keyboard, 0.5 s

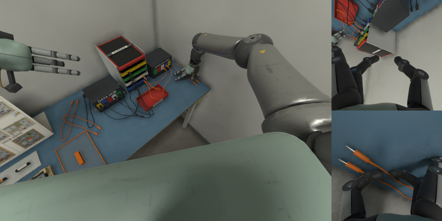R 170 658 625, -4 99 11, -100 -5 4, 12, tips 0 -16 129, 23 99 133, 0 14 131, -23 103 129. L -397 287 347, 12 75 65, -98 1 18, 34, tips 0 27 145, 23 -99 132, 0 -25 146, -23 -102 129. Base. Camera 658, 0 88 48, 100 0 0

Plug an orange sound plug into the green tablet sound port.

R> x11 thumb 0 6 0 middle 0 -7 1 L> x1
